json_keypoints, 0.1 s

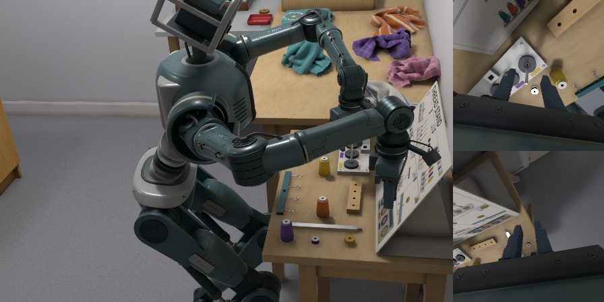R 478 -419 203, 1 0 -100, -33 -94 -1, 22. L 431 8 89, 0 0 -100, -89 -45 0, 46. Base. Camera 290 -1539 1021, -12 85 -52, 99 8 -9
{"right": {"points": [477.2, -419.4, 323.3, 484.9, -399.2, 203.4, 471.1, -438.7, 203.1]}, "left": {"points": [431.1, 7.7, 208.7, 401.9, -6.5, 88.6, 460.6, 23.0, 88.8]}, "base": [0.0, 0.0, 0.000]}

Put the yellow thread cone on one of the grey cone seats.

{"right": {"points": [477.2, -419.4, 323.4, 484.9, -399.2, 203.6, 471.1, -438.7, 203.3]}, "left": {"points": [409.3, 2.5, 246.7, 380.6, -12.7, 126.6, 438.2, 18.8, 126.8]}, "base": [-0.1, 0.0, 0.000]}
